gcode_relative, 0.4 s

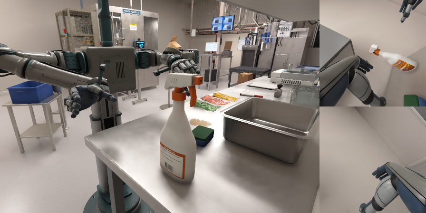R 586 -228 191, 98 18 -6, 19 -97 16, 84, tips 15 -2 122, 21 96 121, 4 97 123, -12 98 119, -28 97 101. L 613 74 189, 69 0 -73, -60 57 -56, 84, tips 15 2 122, 21 -96 121, 4 -97 123, -12 -97 120, -28 -96 101. Camera 1050 -343 329, -78 54 -33, 57 82 0

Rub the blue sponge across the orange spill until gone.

T1 G91 G1 X0.0 Y0.0 Z0.0 A0.0 B0.0 C0.0 S83.9
T2 G91 G1 X7.8 Y-2.2 Z-19.7 A-0.4 B9.1 C13.8 S84.3
